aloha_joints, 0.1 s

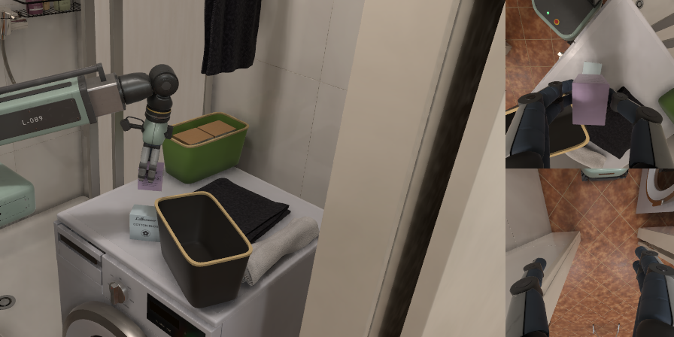R joints 0 103 228 0 -103 -90, 682 -169 232, 0 0 -100, 0 100 0, 126, tips 0 -75 146, 12 74 147, -12 74 147. L joints 56 104 48 -2 -111 -106, 276 529 203, -10 -8 -99, -66 75 0, 40, tips 0 29 145, 12 -28 146, -12 -28 147. Torso joints 673. Camera 1190 -310 895, -51 72 -47, 78 62 10
[0.986, 1.813, 0.048, -0.041, -1.939, -1.851, 0.32, 0.000, 0.029, 0.145, 0.012, -0.028, 0.146, -0.012, -0.028, 0.147, 0.000, 1.794, 0.228, 0.000, -1.795, -1.570, 1.00, 0.000, -0.075, 0.146, 0.012, 0.074, 0.147, -0.012, 0.074, 0.147, 0.673]

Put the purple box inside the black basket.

[0.919, 1.831, 0.075, -0.016, -1.970, -1.690, 0.20, 0.000, 0.020, 0.143, 0.012, -0.021, 0.145, -0.012, -0.021, 0.145, 0.000, 1.794, 0.228, 0.000, -1.794, -1.570, 1.00, 0.000, -0.075, 0.146, 0.012, 0.074, 0.147, -0.012, 0.074, 0.147, 0.673]
